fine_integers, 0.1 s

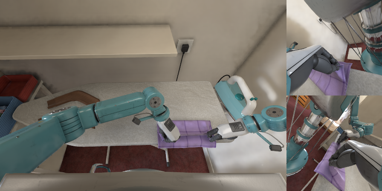R 274 -299 920, 1 24 -97, -4 97 24, 0, tips 15 41 125, 22 49 125, 4 48 126. L 275 -101 920, 2 -1 -100, 67 75 1, 0, tips 14 -41 124, 21 -48 125, 6 -48 126. Base. Head 0 54. Camera 105 0 1478, 58 0 -81, 0 -100 0
27380,-29882,92002,-550,31072,3770,0,1482,4102,12511,2160,4862,12511,428,4771,12564,27490,-10118,91984,11125,29200,0,0,1439,-4126,12397,2146,-4823,12499,572,-4788,12593,0,0,0,-13,9503

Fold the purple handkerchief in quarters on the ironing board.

26315,-29875,90756,-620,31146,3898,0,1949,7523,10815,1781,2716,11356,512,3603,11885,26528,-10128,90749,11614,29091,55,0,1906,-7093,10905,1765,-2651,11343,569,-3614,11886,-3,-1,0,-13,9503
